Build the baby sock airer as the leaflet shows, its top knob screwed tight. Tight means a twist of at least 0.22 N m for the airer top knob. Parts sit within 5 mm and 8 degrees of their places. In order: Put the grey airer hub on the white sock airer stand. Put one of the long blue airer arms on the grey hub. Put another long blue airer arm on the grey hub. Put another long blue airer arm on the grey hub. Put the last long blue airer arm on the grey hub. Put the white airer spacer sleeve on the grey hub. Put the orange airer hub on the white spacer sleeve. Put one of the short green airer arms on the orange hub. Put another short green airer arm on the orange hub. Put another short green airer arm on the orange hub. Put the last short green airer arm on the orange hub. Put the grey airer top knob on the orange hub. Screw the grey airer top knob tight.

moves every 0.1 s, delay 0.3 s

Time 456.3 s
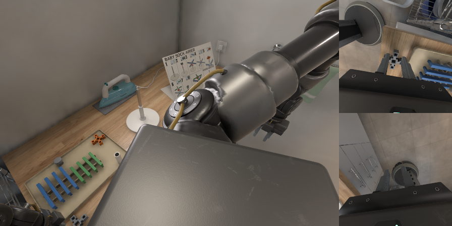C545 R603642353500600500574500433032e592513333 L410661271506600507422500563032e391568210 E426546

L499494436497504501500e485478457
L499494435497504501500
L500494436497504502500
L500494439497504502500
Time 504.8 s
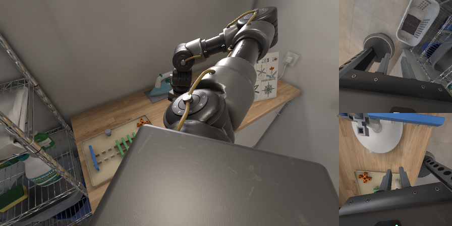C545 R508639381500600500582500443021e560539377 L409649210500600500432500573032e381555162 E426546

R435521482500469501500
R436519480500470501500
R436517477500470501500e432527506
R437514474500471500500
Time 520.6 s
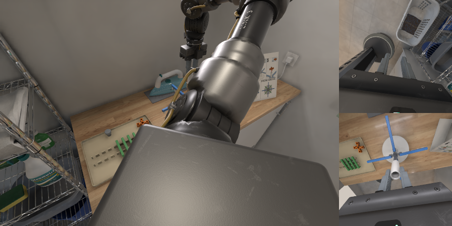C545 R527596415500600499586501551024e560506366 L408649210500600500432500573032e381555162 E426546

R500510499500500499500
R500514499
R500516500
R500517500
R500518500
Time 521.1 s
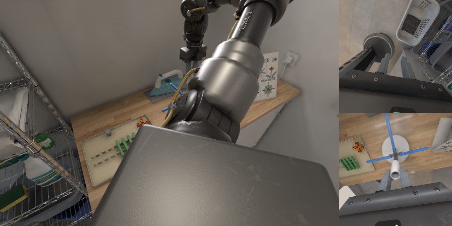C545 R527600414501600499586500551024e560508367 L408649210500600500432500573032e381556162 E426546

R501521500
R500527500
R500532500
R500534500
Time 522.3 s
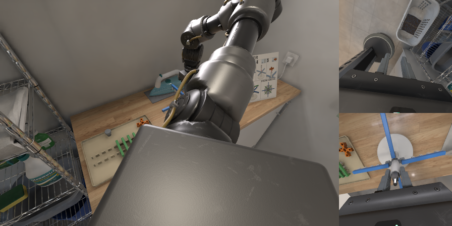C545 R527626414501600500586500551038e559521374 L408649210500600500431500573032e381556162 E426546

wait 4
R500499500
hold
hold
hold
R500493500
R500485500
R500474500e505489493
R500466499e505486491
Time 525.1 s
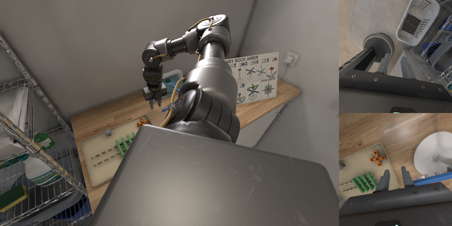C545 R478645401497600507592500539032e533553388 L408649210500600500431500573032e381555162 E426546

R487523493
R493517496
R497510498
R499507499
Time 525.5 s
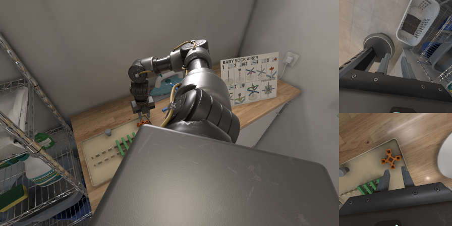C545 R466658396497600509593500536032e524567388 L409649210500600500432500573032e381555162 E426546

hold
hold
hold
R501505497
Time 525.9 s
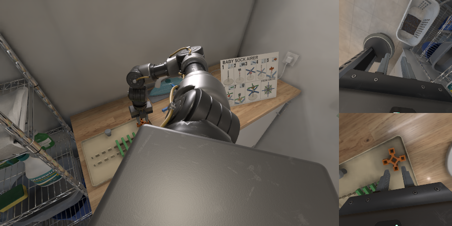C545 R465662395496600509593500536032e522569388 L408649210500600500432500573032e381555162 E426546

R502512495501501500500
R502519494
R501522495
R501519498e497505499
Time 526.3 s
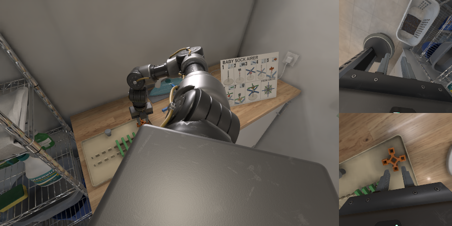C545 R465664395497599510594500535032e522570387 L408649210500600500431500573032e381555162 E426546

R500513499e497504499
R500506500e499503499
Re500500500
hold
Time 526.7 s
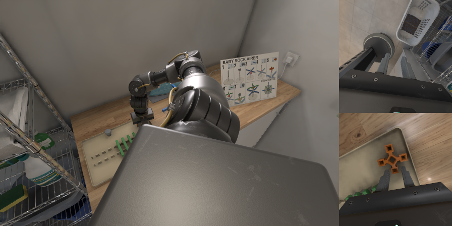C545 R465672393496599510594500535032e521573387 L408649210500600500432500573032e381555162 E426546

R500499500500500500468
hold
hold
hold
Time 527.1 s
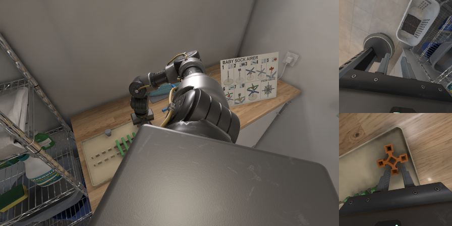C545 R465673393496599510594500535032e521573387 L408649210500600500431500573032e381556162 E426546

hold
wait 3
R500494500
R500486500
R500476500
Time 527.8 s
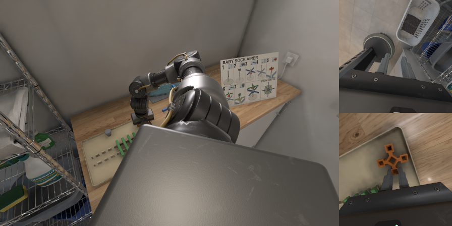C545 R465673393497599510594500535016e521573387 L408649210500600500432500573032e381555162 E426546

R503469501
R512459507
R521453512
R531450517500503500500
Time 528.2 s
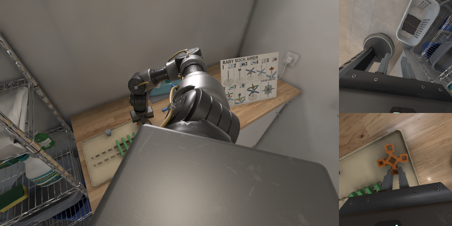C545 R466664393496599510594500535016e523568388 L409649210500600500431500573032e381555162 E426546

R538451519500506500500
R542450520499511500500
R542450518499515500500
R541450514500518500500
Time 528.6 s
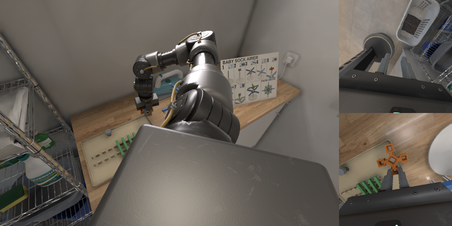C545 R477645400497599511595500531016e534551388 L409649210500600500432500573032e381556162 E426546

R542449511500520500500
R543449509500520500500
R545451507499520500500
R547458504499518499500e531468474
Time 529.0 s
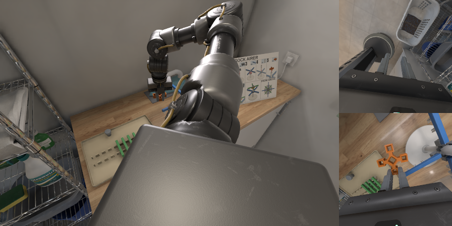C545 R494624405499599511600500508016e548530381 L408649210500600500431500573032e381556162 E426546

R546468502500515500500
R543483500500510500500
R538496499500506500500
R527505499500503499500
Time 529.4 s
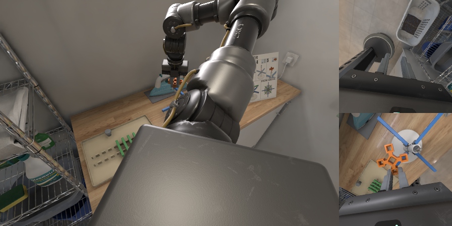C545 R513607407501599511598501483016e560516371 L408649210500600500432500573032e381556162 E426546

R517508500
R508507500
R503504500
hold
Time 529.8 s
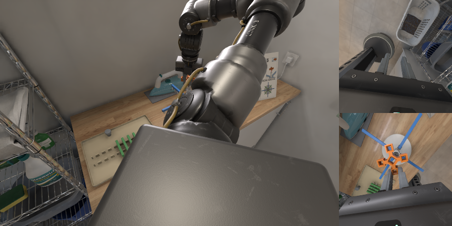C545 R525607407502599510597500477016e567513365 L408649210500600500431500573032e381556162 E426546

hold
hold
R500501500
R499504500
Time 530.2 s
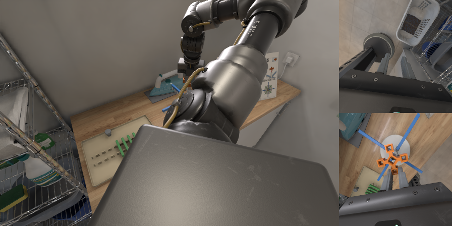C545 R526609407503599511597500477016e567513365 L408649210500600500431500573032e381556162 E426546

R499505500
R500505500
R501505500
R501506500
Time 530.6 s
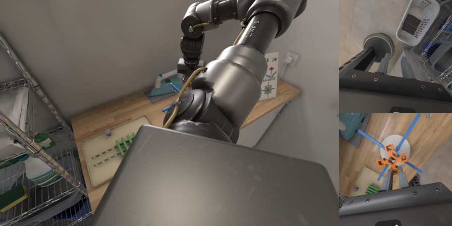C545 R525610407503599511597500477016e567514365 L408649210500600500432500573032e381556162 E426546

R500505500
R499505500
R500505500
R500505499
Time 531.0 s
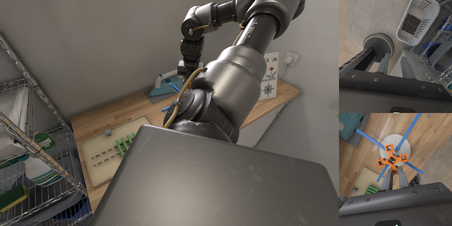C545 R526612407503599510597500477016e567515366 L408649210500600500432500573032e381556162 E426546

R500505499
R500505499
R500505500
R500506500
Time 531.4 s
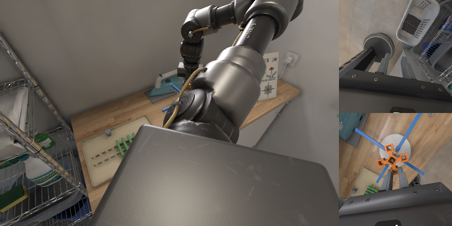C545 R526614407503599510597500477016e567516367 L408649210500600500432500573032e381556162 E426546

R500506499499500500500
R500505499
R500505500
R501505500
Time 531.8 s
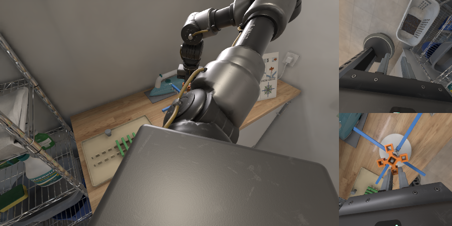C545 R525617407502599510597500477016e566517367 L409649210500600500432500573032e381556162 E426546

R501504499500500500512
R500502499
hold
hold
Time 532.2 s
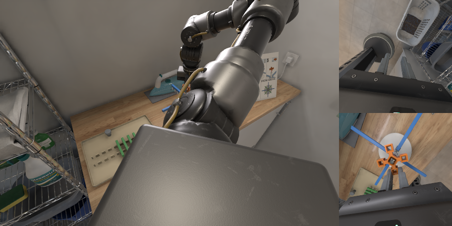C545 R525618407502599510597500477016e566518368 L408649210500600500431500573032e381556162 E426546

hold
hold
R500493500
R500488499
R498485496
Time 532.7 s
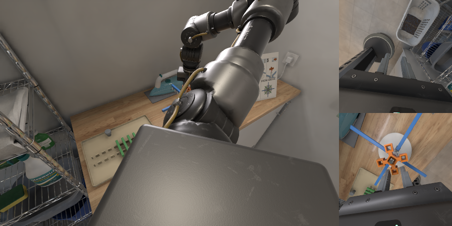C545 R525619407502599510597500477028e566518368 L408649210500600500431500573032e381556162 E426546

R494488492500499500493
R486499482500496500500
R479511473499492500500e497509506
R471524465498488500500
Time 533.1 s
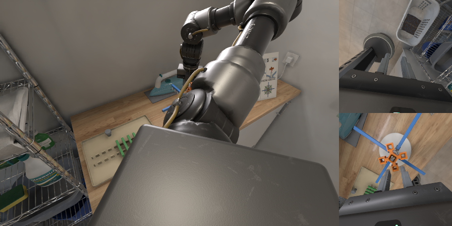C545 R524614405502599510597500477024e566516367 L408649210500600500432500573032e381556162 E426546

R466533463498485501500
R462540464497482501500
R461544469497480500500
R460546475497480500500
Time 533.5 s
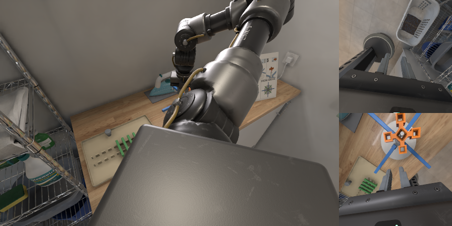C545 R513622393501600509600500492021e563521371 L408649210500600500432500573032e381556162 E426546

R459546479497480500500
R455543479497479500500
R451538479498480499500
R448530476498482499500
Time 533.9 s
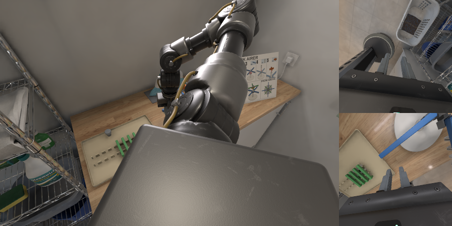C545 R497640382499600504598500520021e549537383 L409649210500600500432500573032e381555162 E426546

R446524474499484499500
R448518474499488500500
R452515475499492500500
R459511479500496500500
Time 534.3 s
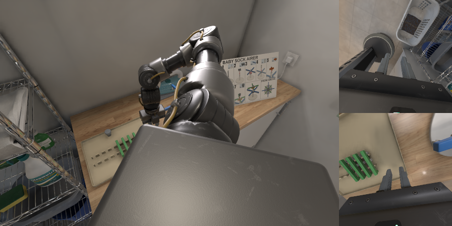C545 R479653374499600501590500543021e534553388 L408649210500600500431500573032e381555162 E426546

R466509482e462519496
R476507487e470507497
R484506491500500500500e478501498
R492505495e488499499
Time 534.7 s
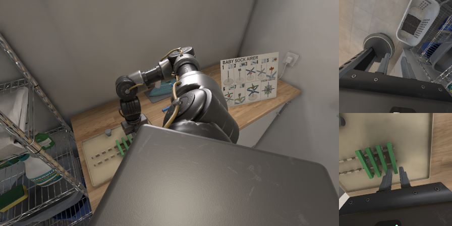C545 R459659364500600500585500552021e511571388 L409649210500600500432500573032e381555162 E426546

R497503498e494498500
hold
hold
hold
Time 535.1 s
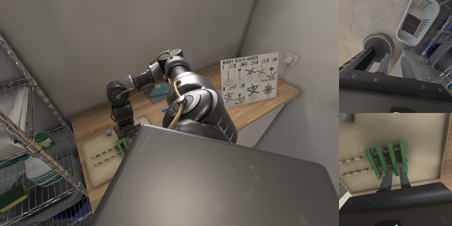C545 R454661362500600500585500552021e505571387 L409649210500600500432500573032e381556162 E426546

hold
R500504500
R500508500
R500514499
R500516499
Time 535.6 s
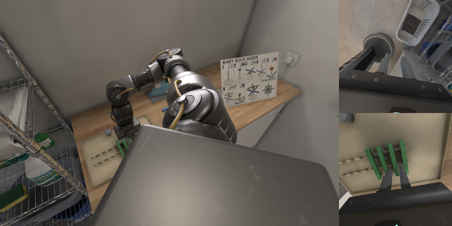C545 R454661362500600500585500552021e505571387 L408649210500600500432500573032e381555162 E426546

R500514500
R500509500
R500504500
hold
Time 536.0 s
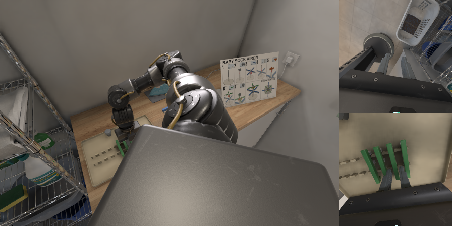C545 R454667362500600500585500552021e504573387 L408649210500600500431500573032e381555162 E426546

hold
R500500500500500500479
hold
hold
hold
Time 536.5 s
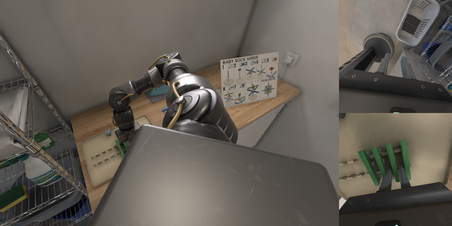C545 R454668362500600500585500552021e504574386 L408649210500600500431500573032e381555162 E426546

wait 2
R501493499
R501486500
R503477502
R508472504
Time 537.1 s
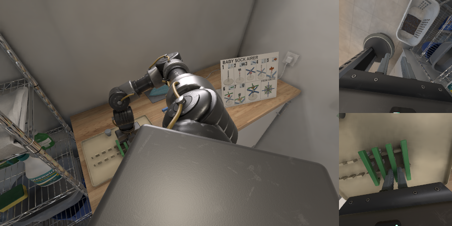C545 R454668362500600500585500552011e504574386 L408649210500600500432500573032e381555162 E426546

R520466511500501500500
R531462518500502500500
R540460526500505500500
R542459530500509499500
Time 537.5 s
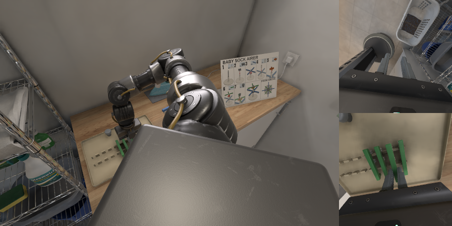C545 R456659363499600500585500552011e509568388 L409649210500600500432500573032e381555162 E426546

R542458534500512499500
R539458536500514500500
R537458537499515500500
R537458539499516500500
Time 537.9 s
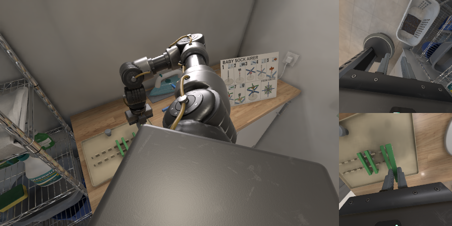C545 R470644372500600500589500546011e524557389 L408649210500600500432500573032e381555162 E426546

R536459540500516499500e534469487
R536460542500517499500e529459485
R536462542500517499500e520453484
R536464543500516500500e515450482
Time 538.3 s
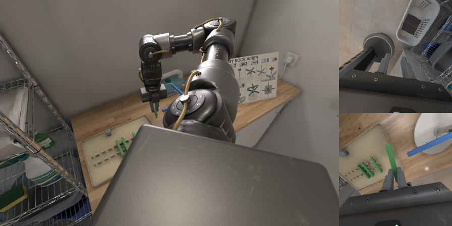C545 R488625389499600499597501524011e548541383 L408649210500600500432500573032e381555162 E426546

R539467544501516500500e507446481
R542473543501515500500e502454483
R544481541501513500500e500472489
R544491537501511500500
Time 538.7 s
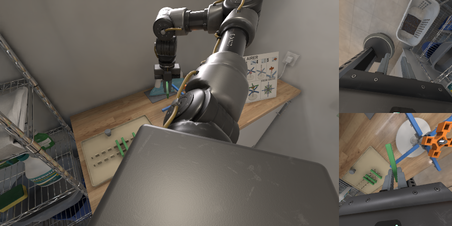C545 R503610406500600499600500500011e554521376 L408649210500600500432500573032e381555162 E426546

R540501531500509500500
R534507524500507500500
R524510515501504499500
R514510508501502499500
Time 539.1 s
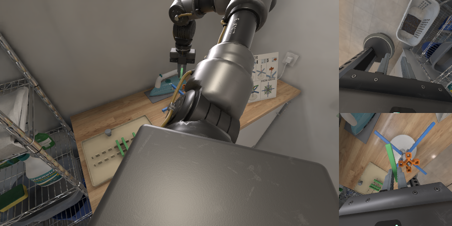C545 R521603422499600500598501483011e554514373 L408649210500600500432500573032e381556162 E426546

R506507503
R502504501
hold
hold
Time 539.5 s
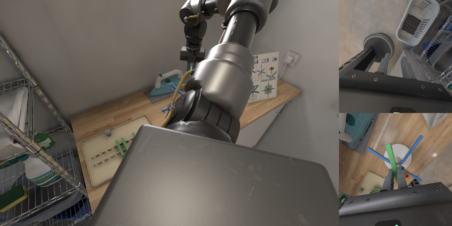C545 R530607427500600500597500477011e554516374 L408649210500600500431500573032e381556162 E426546

hold
hold
R500501499
R501503499500501500500
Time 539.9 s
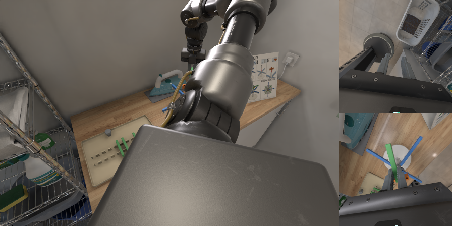C545 R530608428500600500597500477011e554516374 L408649210500600500431500573032e381556162 E426546

R501505499
R501506499
R500506499
R500506500
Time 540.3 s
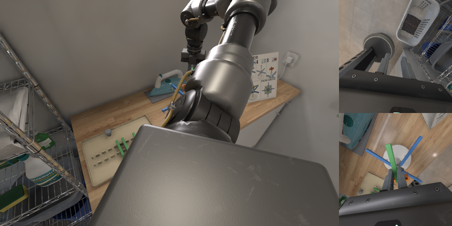C545 R530609427500600500597500476011e555517374 L409649210500600500432500573032e381556162 E426546

R500506500
R500506499
R500505499
R500505499
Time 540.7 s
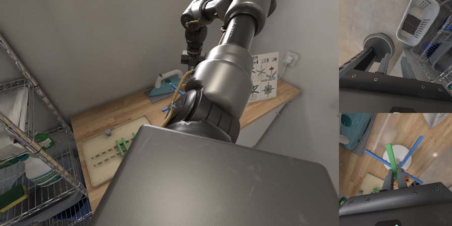C545 R530612427500600500597500476011e555518375 L408649210500600500432500573032e381556162 E426546

R500504500500500500510
hold
R500501500
hold
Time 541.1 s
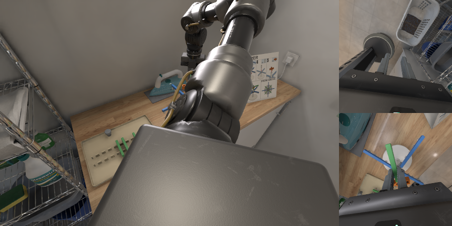C545 R530614427500600500597500476013e555519375 L408649210500600500432500573032e381556162 E426546

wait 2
R500492499
R500484498500501500500
R497477491500505500500
R491476481500510500500
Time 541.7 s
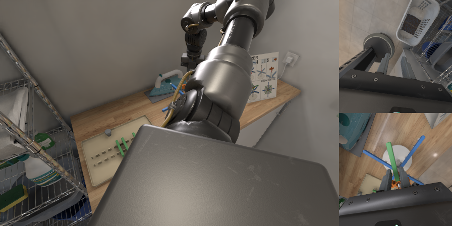C545 R530614427500600500597500477021e555519375 L408649210500600500432500573032e381556162 E426546

R482484464500521500500
R475496450500531500500
R470512443499540500500
R470525444499546500500
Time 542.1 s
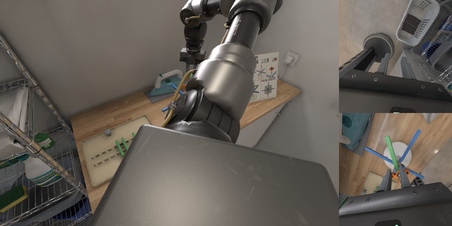C545 R527605420500600500593500462021e558514371 L408649210500600500432500573032e381556162 E426546

R469537448499551500500
R469544453499553500500
R467547458499554501500
R465548461500555501500
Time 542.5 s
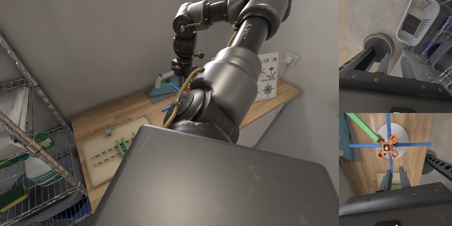C545 R514614398500600500553500415021e563520371 L408649210500600500431500573032e381556162 E426546

R461548463500555500500
R458546466499553500500
R453542469499550500500
R449539472500546500500
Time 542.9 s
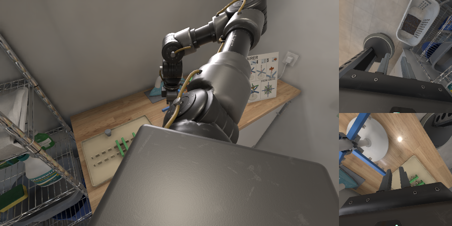C545 R500633382500600500480500402021e552534380 L408649210500600500432500573032e381555162 E426546

R447535474500540500500
R449531477500533500500
R456526482500520500500
R463521486e461528499
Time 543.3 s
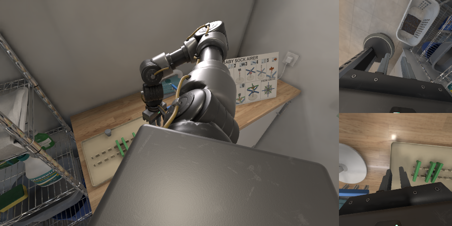C545 R480650371500600499425500433021e532555388 L408649210500600500431500573032e381555162 E426546

R473516490501502501500
R482512494
R492508496
R497504499
